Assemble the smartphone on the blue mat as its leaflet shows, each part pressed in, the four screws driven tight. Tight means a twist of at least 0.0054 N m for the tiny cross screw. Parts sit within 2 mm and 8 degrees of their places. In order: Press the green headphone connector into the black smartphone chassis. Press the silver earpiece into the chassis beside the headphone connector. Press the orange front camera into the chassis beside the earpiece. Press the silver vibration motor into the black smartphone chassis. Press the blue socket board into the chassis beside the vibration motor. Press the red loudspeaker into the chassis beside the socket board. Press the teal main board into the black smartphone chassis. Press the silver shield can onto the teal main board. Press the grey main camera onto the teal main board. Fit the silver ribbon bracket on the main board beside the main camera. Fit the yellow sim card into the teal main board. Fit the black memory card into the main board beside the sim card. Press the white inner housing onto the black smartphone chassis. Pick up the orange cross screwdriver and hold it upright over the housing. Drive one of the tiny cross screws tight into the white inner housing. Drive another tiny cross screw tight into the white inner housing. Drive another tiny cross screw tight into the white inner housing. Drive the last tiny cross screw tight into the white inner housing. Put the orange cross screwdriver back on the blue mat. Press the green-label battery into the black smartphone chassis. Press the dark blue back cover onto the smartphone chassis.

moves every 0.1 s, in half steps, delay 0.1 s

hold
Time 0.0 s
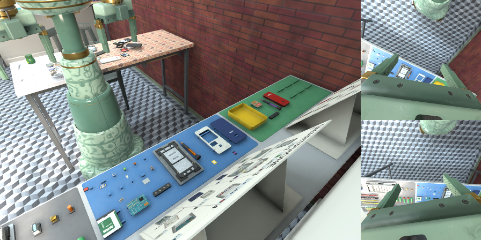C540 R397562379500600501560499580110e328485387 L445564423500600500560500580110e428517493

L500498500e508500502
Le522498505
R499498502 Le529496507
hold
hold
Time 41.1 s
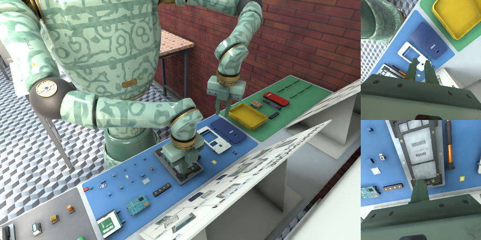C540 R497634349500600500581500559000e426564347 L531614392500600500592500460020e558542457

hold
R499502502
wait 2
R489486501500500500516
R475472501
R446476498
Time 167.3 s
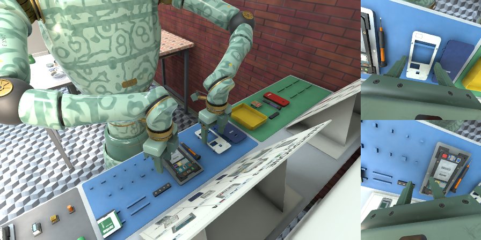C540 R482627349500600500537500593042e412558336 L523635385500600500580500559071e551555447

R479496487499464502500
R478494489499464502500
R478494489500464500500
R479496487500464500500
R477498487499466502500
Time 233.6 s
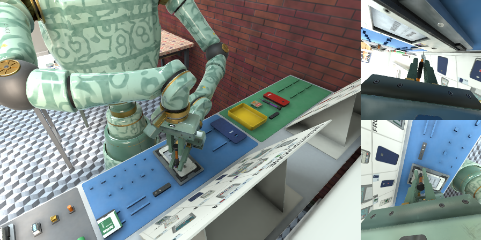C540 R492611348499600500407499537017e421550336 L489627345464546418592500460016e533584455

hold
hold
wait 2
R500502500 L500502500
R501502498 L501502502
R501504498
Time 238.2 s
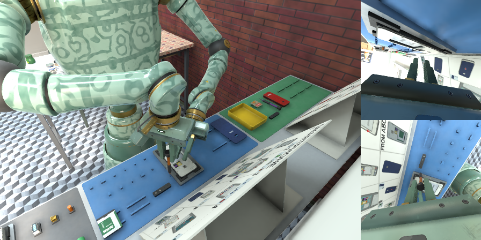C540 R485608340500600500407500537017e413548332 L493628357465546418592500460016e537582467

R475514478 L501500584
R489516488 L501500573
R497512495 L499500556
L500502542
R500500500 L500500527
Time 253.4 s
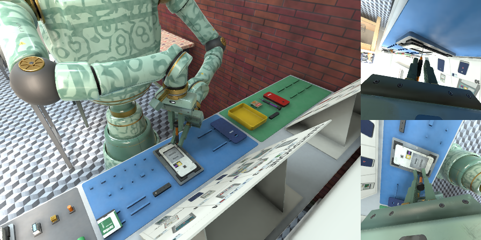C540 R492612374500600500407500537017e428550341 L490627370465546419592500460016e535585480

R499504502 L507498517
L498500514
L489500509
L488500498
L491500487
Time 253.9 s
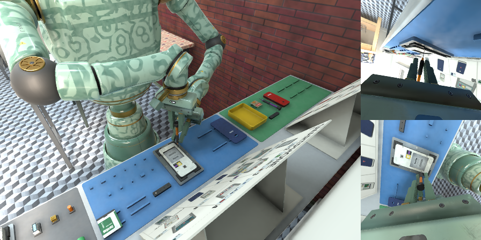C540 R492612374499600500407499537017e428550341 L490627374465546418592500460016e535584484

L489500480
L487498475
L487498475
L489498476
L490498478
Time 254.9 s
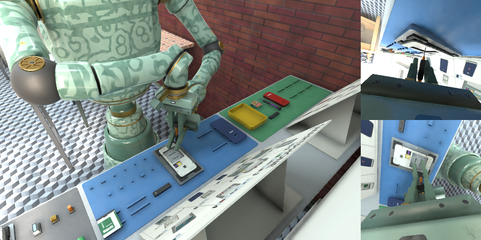C540 R492612374499600500407499537017e428550341 L486627364465546418592500460016e532587475

hold
R500498500 L507500517
R501494502 L513500531
R501492502 L512498531
L508498521
R500496500
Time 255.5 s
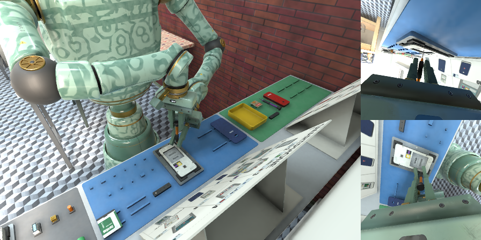C540 R492611374499600500407499537017e428550341 L489627369465546418592500460016e534585480

L501500504
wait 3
L500500500
hold
hold
R498502499 L501500502
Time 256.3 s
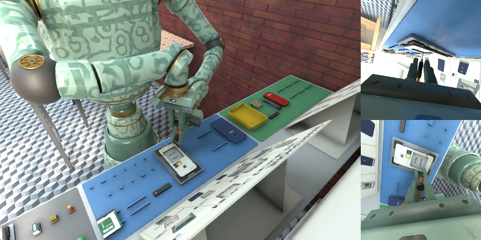C540 R492611374499600500407499537017e428550341 L489627371465546418592500460016e534585481

R498504499 L501502502
R500504500
R500504500 L499500502
R499504502
R499504502
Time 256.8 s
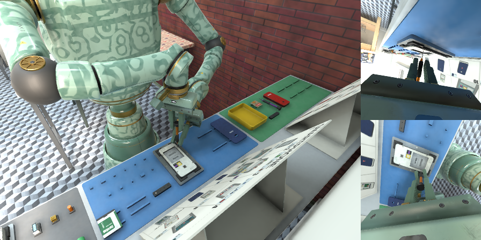C540 R492612374499600500407499537017e428550341 L489627371465546418592500460016e535585481

R500504500 L498500501
L495500503
R498506499 L495500503
L496498501
hold
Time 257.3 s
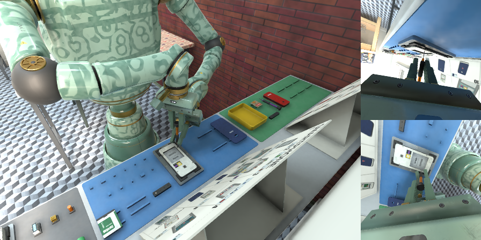C540 R492612374499600500407499537017e428550341 L489627371465546418592500460016e534585482

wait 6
L497500497
hold
L495500494
L495498494
L495498494
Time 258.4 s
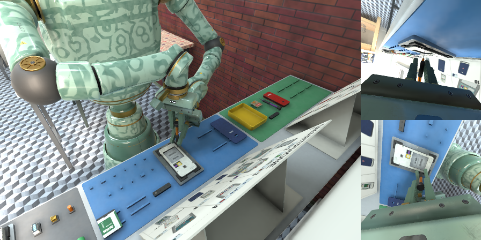C540 R492612374499600500407499537017e428550341 L488627371465546418592500460017e534585481

hold
L499500498
L501500496
R500502500
R500500500 L504498499
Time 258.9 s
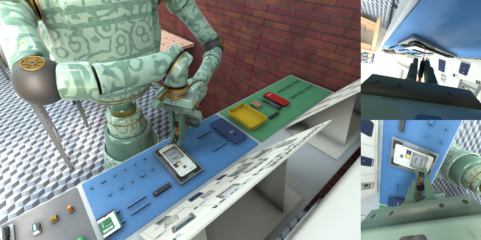C540 R492612374499600500407499537017e428550341 L488627370465546418592500460016e534586480

R499494502 L505498506
R499490502 L505500510
R499490502 L503500509
R499494502
hold
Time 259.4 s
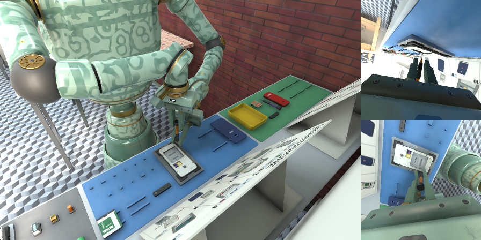C540 R492610374499600500407499537017e428549341 L489627371465546418592500460016e535585481

R500498500
hold
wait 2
R491492483501502498500 L507500519
R480488463 L510500535
R473488439501500498500 L497500530
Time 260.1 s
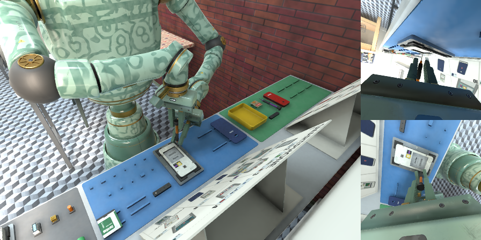C540 R491610373500600500407500537017e427549340 L490627372465546418592500460016e535584483

R469494424501500498500 L479500513
R469498411 L467500492
R467498404 L463502478
R467498404 L473500479
R469500409 L483498486
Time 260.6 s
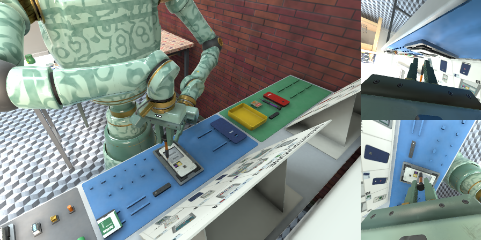C540 R483608352501600501407501538017e413548332 L485628374465546418592500460016e531587485

R474504421 L491500495
R479508437 L494500498
R486514462
R491518483
R496514493
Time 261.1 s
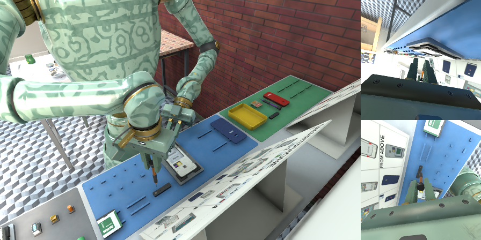C540 R477610333501600501407501538017e404548329 L482627372465546418592500460016e529589483

hold
R500500500
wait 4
R500500500
R498504499
R498506499
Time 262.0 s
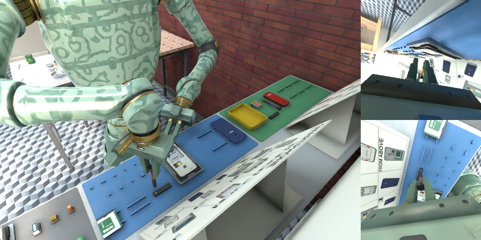C540 R477612332501600501407501538017e404550330 L482627372465546418592500460016e529589483

R498506499
R500504500
R499504502
R499504502
R500504500
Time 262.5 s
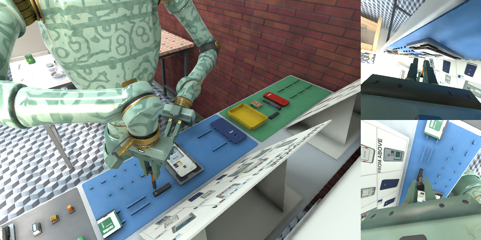C540 R477613332501600501407501538017e404550330 L482627372465546418592500460016e529589483

R500504500
R500500500
hold
hold
hold
hold
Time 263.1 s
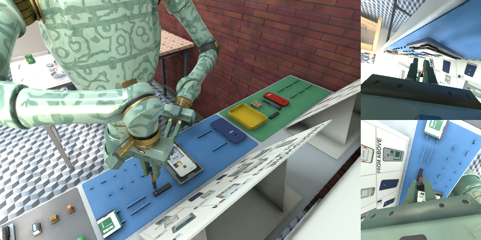C540 R477614332501600501407501538017e404551330 L482627372465546418592500460016e529589483

hold
R498498499
R498496501
R499494502
R500492500
R500492500
R499492502
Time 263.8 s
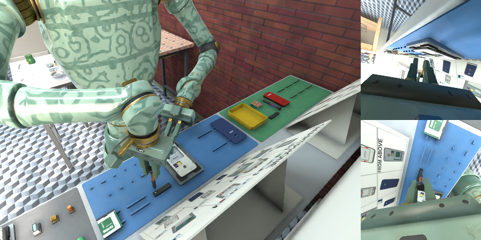C540 R477613332501600501407501538017e404550330 L482627372465546418592500460016e529589483

R501492504
R501492504
hold
R500498500
hold
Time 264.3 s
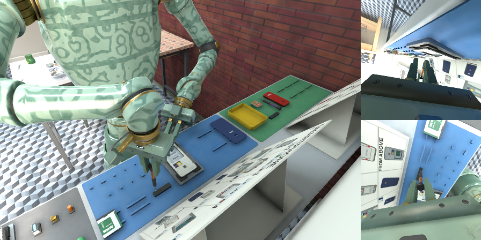C540 R477611332501600501407501538017e404549330 L482627372465546418592500460016e529589483

hold
hold
hold
hold
hold
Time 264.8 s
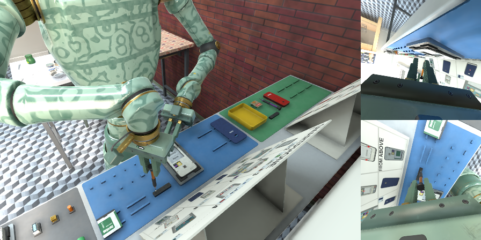C540 R477611332501600501407501538017e404549330 L482627372465546418592500460016e529589483

R500486515 L497500491
R501474532 L491500483
R503480557 L493498483
R506492581 L495498490
R509498595 L497498495
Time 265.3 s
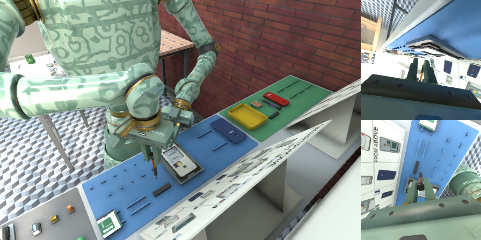C540 R477608341501600500407501538017e405547329 L481627369465546418592500460016e528590480

R508498597 L499500498
R507498588
R505500573
R502506547
R501512523
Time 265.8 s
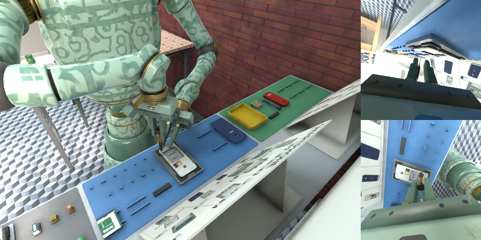C540 R479608363501600500407501538017e413547332 L481628368465546418592500460016e527590479

R501510509
hold
R499500502
hold
hold
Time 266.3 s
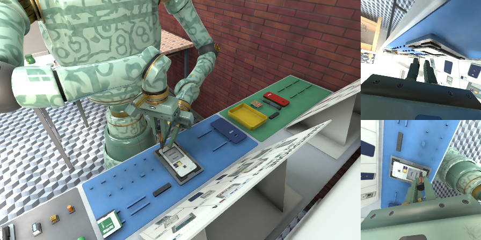C540 R479610365501600501407501538017e414549333 L481628368465546418592500460016e528590479

hold
hold
hold
hold
hold
